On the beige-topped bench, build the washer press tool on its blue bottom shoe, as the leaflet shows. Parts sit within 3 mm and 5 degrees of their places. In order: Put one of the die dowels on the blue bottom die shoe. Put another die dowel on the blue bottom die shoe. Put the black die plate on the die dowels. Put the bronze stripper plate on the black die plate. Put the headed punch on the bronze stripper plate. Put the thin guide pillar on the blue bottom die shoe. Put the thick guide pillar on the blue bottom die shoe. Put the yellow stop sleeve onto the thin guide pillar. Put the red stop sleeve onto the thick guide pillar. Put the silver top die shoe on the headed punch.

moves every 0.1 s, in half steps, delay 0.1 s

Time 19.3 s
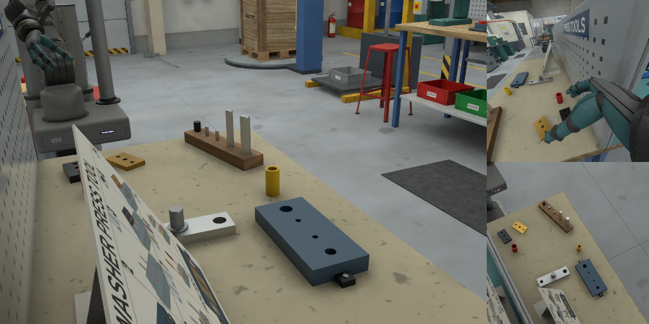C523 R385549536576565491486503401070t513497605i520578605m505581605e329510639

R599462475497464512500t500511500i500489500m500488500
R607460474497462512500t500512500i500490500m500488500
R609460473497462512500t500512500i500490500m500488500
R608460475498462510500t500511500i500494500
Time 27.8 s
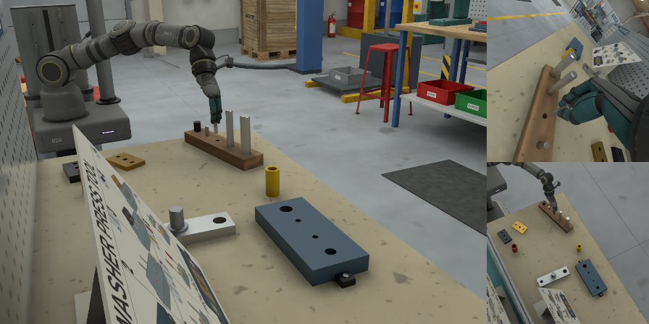C523 R476586533500600500518500402002t513532604i520546605m506547606e407544608

R420458419500522500500i499496499
R411470415500522500500t500506498
R408478414499524502500m500496498e488492468
R406480417499524502500e490496469
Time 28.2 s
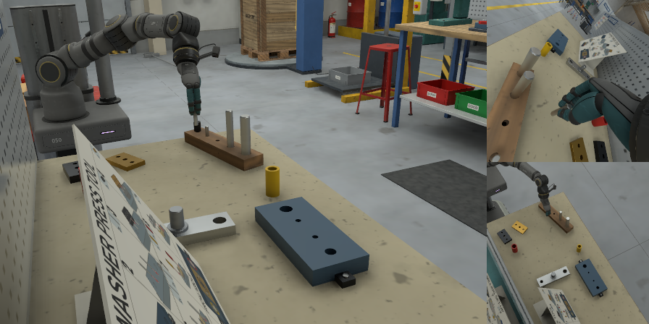C523 R462579520500600500506500400002t513532604i520546605m505546605e405540603

R405482419500522500500
R404482421500522500500
R403480423500522500500
R404478425499520502500
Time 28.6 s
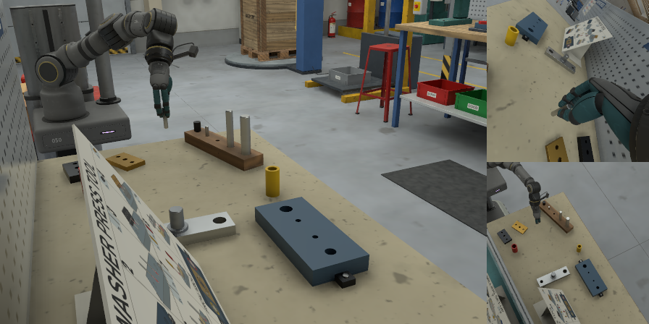C523 R446576506500600500492500400002t513531604i520546605m505546605e402539596

R413478436500518500500
R427482449500514500500
R453488468
hold
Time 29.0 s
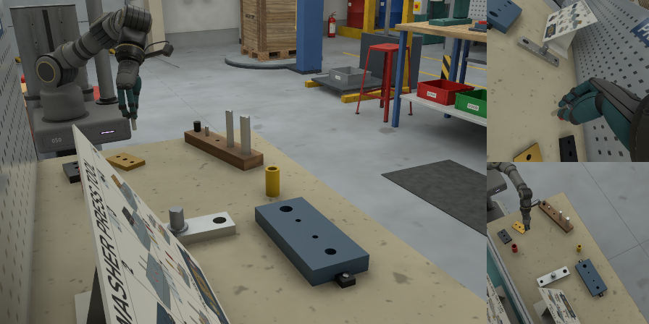C523 R432573495500600500482500402002t513531604i520546605m505546605e399538590

hold
R498498499
hold
hold
B500503499
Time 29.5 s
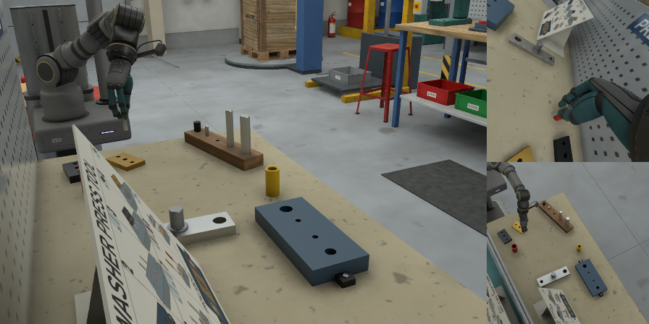C523 R430572494500600500481500402002t513531604i520546605m505546605e399538590

B500510496
B501517493
B502524490
B502531487
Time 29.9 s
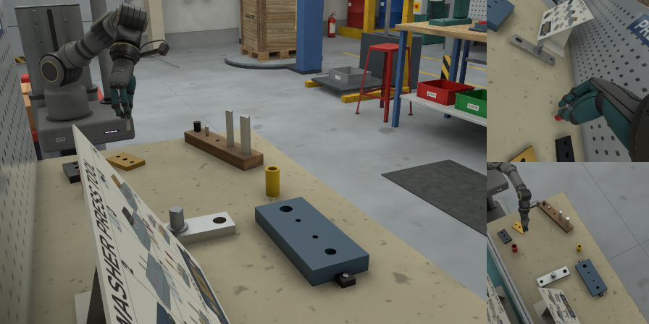C523 R434572494500600500480500402002t513531604i520546605m505546605e404538591

B502538484
B503544482
B503550480
Rt500505499i499497499m500497499 B504555477
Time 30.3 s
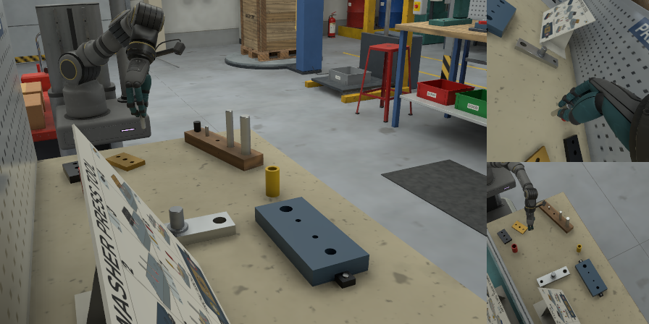C523 R443572496500600500475500403002t513531604i520546605m505546605e418538594

B504560475
B505565474
B505569472
B505571470
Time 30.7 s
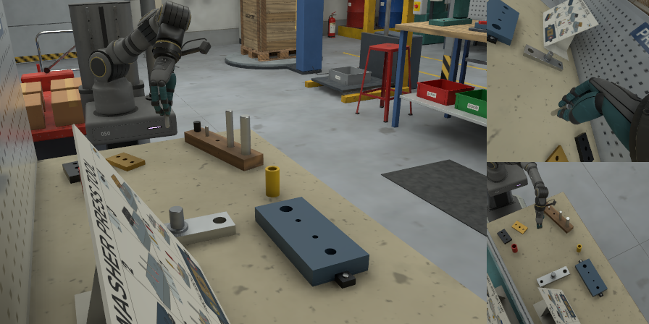C523 R458572498500600500468500405002t513531604i520546605m505546605e440538597

B505573469
B505575469
B506577469
B506577469
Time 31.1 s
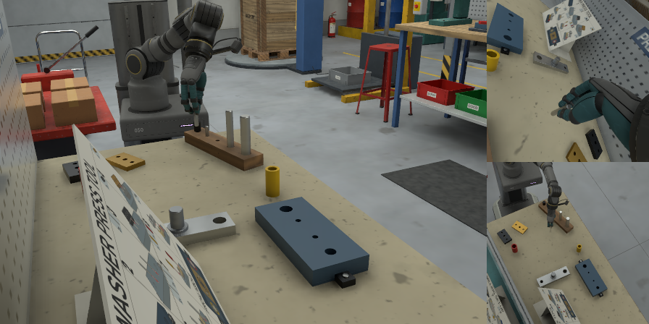C523 R474572498500600500459500409002t513531604i520546605m505546605e466538599

B506577468
B505575469
B505574470
B505571471
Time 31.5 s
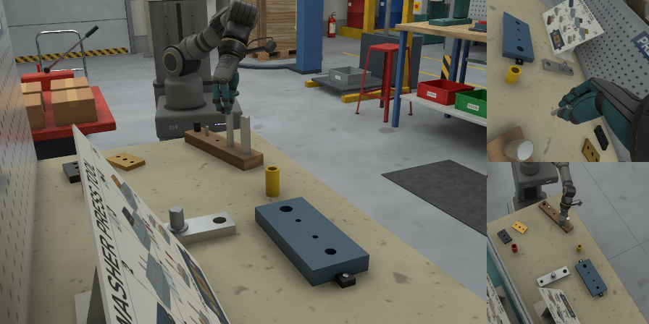C523 R492572497500600500451500413002t513531604i520546605m505546605e492538598

B505568471
B505564473
B504560475
B504555478
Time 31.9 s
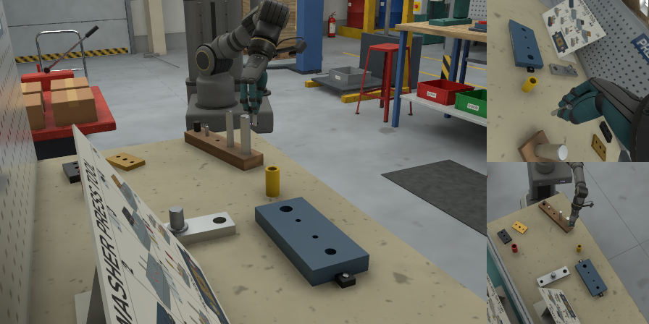C523 R506572495500600500445500417002t513531604i520546605m505546605e514538595

B503550480
B503544482
B502537484
B502531487
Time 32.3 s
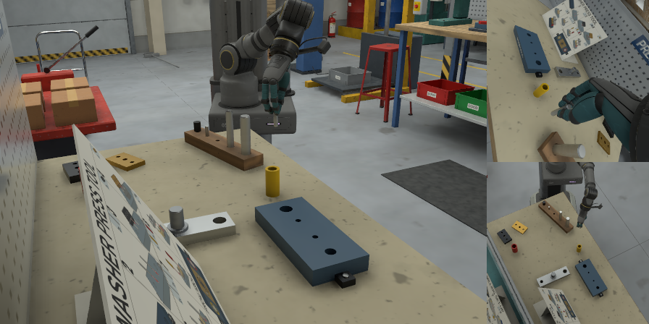C523 R516572492499600500440500420002t513531604i520546605m505546605e529538593

B501524490
B501517493
B501509496
B501504497
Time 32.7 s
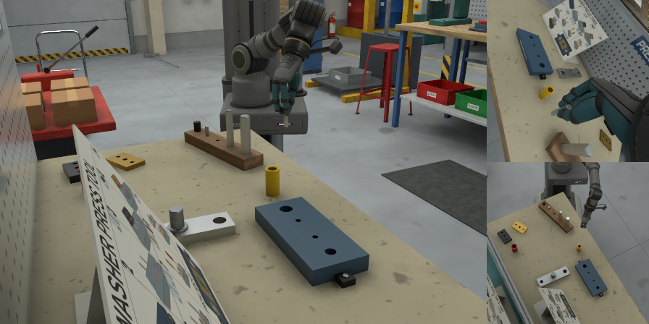C523 R520572491499600500439500421002t513531604i520546605m505546605e536538591

B501505493
B502511485
B504518475
B505524465
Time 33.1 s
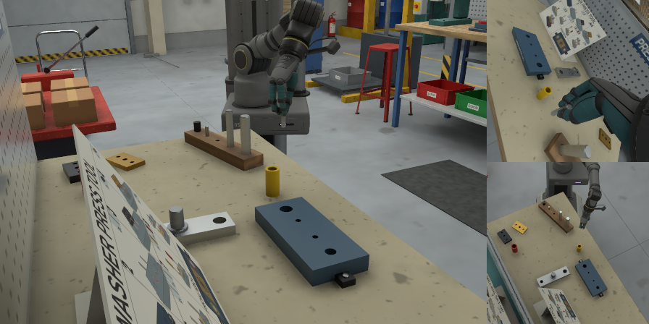C523 R518572490500600500435500424002t513531604i520546605m505546605e537538589

B507529456
B508535449
B510540442
B511545434
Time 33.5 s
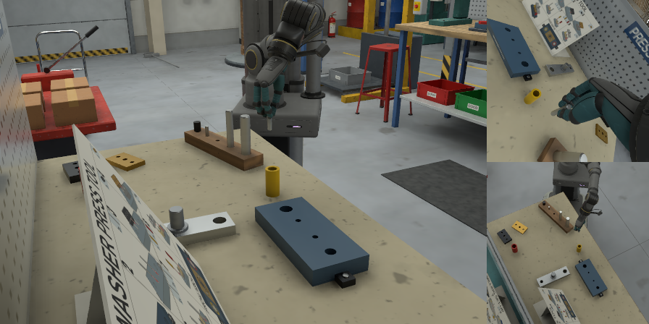C523 R508572485500600500425500434002t513531604i520546605m505546605e542538580

B513548428
B514552423
B515555420
B516557416
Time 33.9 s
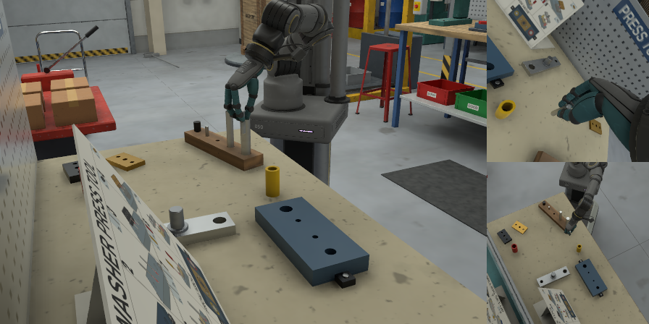C523 R492572480500600500413500451002t513531604i520546605m505546605e545538566

B516558414
B516559413
B516559413
B517558414
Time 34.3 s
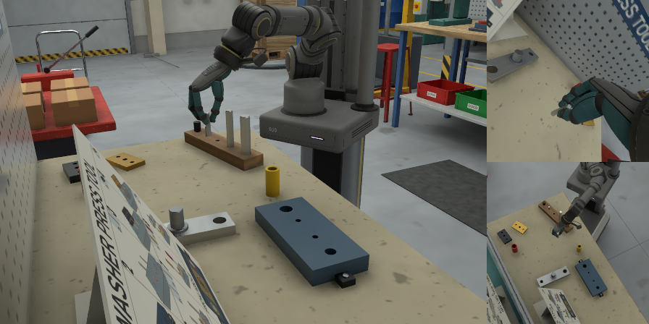C523 R474572479500600500403500474002t513531604i520546605m505546605e546538550

B516557416
B515555420
B514552424
B513548429
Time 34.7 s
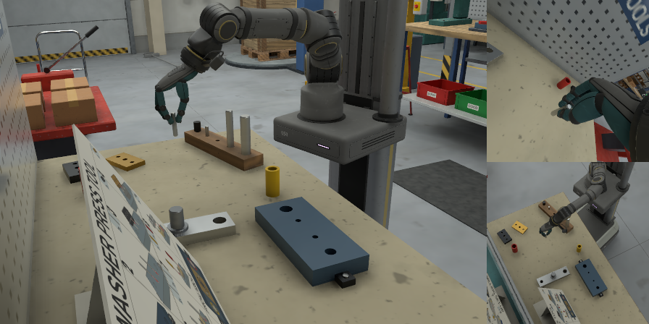C523 R456572482500600500400500497002t513531604i520546605m505546605e543538534

B512544434
B510540441
B508535449
B507529457
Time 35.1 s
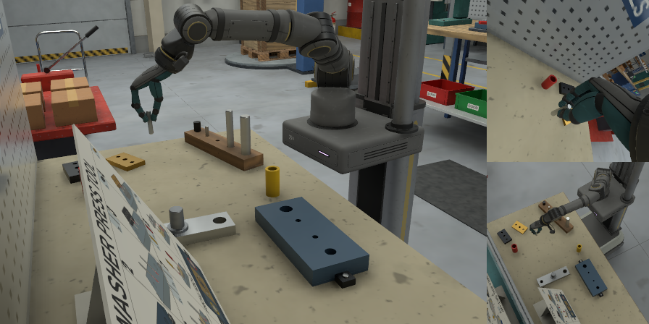C523 R444572487500600500401500514002t513531604i520546605m505546605e538538523

B506523465
B504517474
B502511484
hold
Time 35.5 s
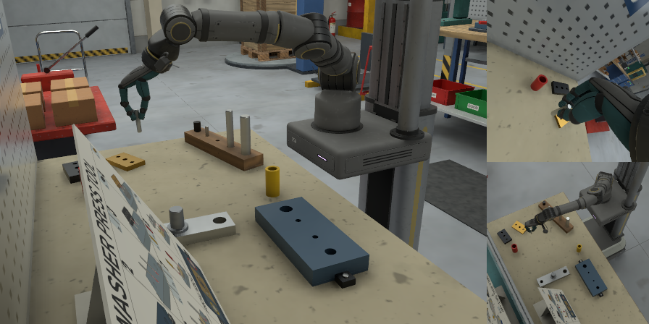C523 R438572490500600500402500522002t513531604i520546605m505546605e536538520

hold
hold
Rt499505498
hold
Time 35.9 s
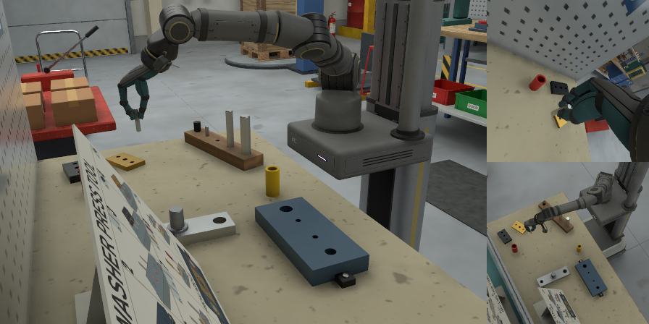C523 R438572491500600500403500522002t512531604i520546605m505546605e535538519

hold
hold
B504500499
B516502498
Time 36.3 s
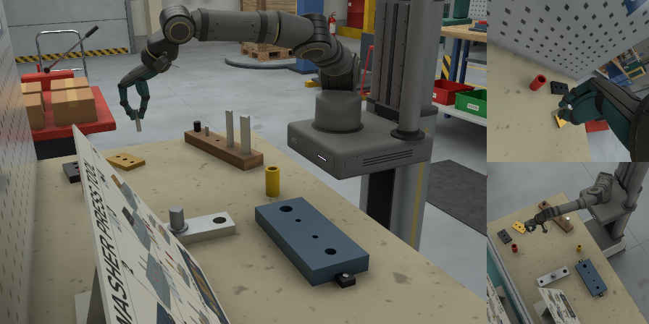C523 R438572490500600500402500522002t512531604i520546605m505546605e535538519

Rt500507498 B530503497
B536504496
B529503497
hold
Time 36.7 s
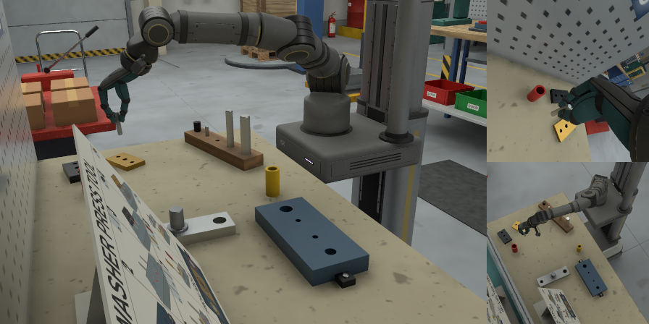C523 R425573485500600501403500523002t512531604i520546605m505546605e524538513

Rm500496498
Ri499496499
hold
Rt501507498
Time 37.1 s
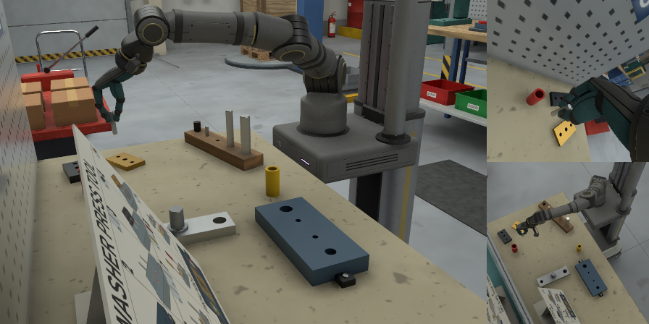C523 R426572486500600500403500523002t512531604i520545606m505546605e523538513

hold
Rt501508498
hold
Ri499496498
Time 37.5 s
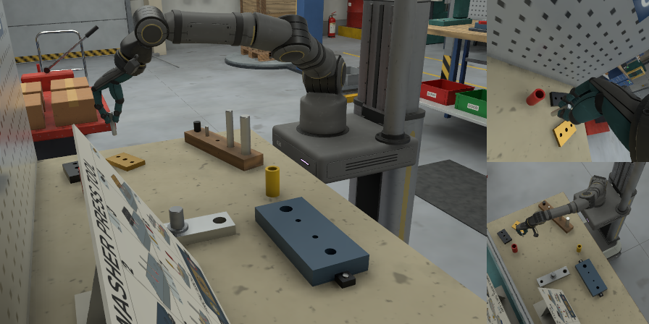C523 R426572486500600500403500523002t512531604i520545606m505546605e523538513

hold
hold
R517504483500496500500
R538510466500490500500t500505498i500498499
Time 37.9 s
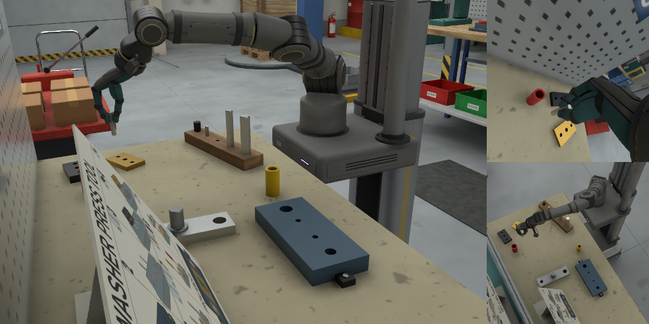C523 R426572485500600500403500523002t512531604i520545605m505546605e524538513

R564516442500484500500
R580518429500480500500
R592520421500478500500
R599520419500476500500
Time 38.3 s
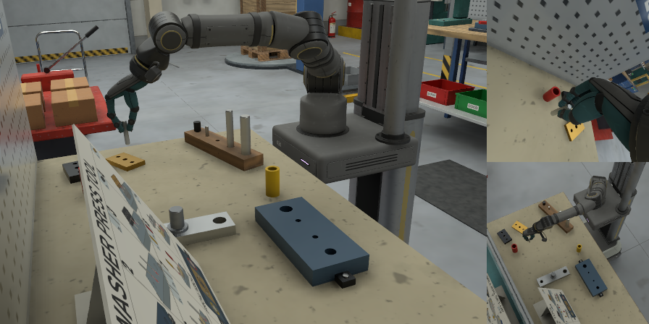C523 R439576473500600500401499512002t512531604i520546605m505546605e535535509

R603520421500476500500
R605518422501476498500t501506498i499497499e575496491
R606516424499474497500e571498494
R605514426499474497500t501507498
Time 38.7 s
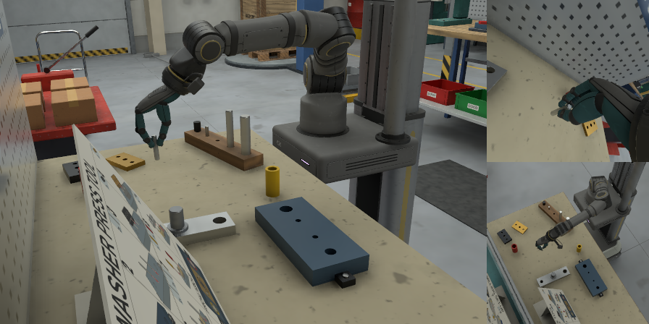C523 R458579459500600501400500497002t512531604i520546605m505546605e548534507

R608514429498474499500
R609512432500474500500
R610512435500472500500
R612512435500472500500
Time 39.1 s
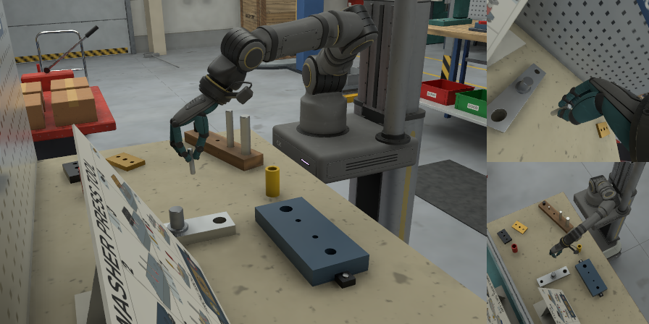C523 R477582447499600500402499481002t513531604i520546605m505546605e560533508

R613512438501472498500
R616512441501472498500
R618512444501472498500t500508498i499496499
R619514446498472499500m500495498
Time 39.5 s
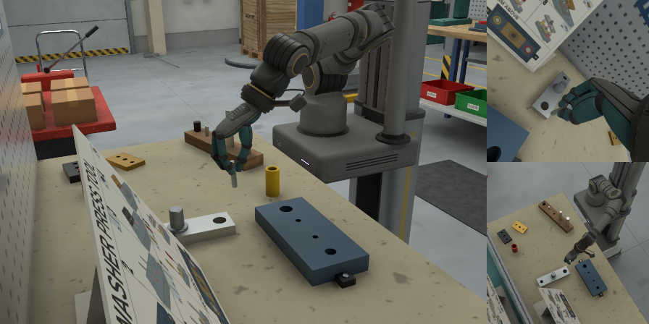C523 R497584436500600500406500465002t513532604i520546605m505546605e568533511

R615518451498472499500e547510512
R607524459498472499500t501508497
R583532471500478500500
R555534481501486498500
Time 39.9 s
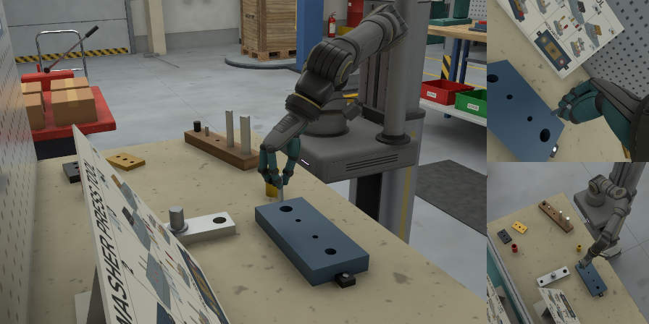C523 R517588429500600500414500450002t513532604i520546605m506546605e576535513

R526526493
hold
hold
R497500501
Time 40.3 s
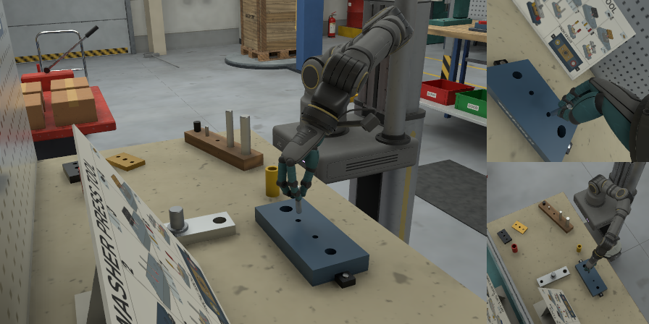C523 R520592428500600500415500448002t513532604i520546605m506546605e577535513

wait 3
R500504500498498506500
R502508501499498508500
R502514501499500508500
R502514501500500506500
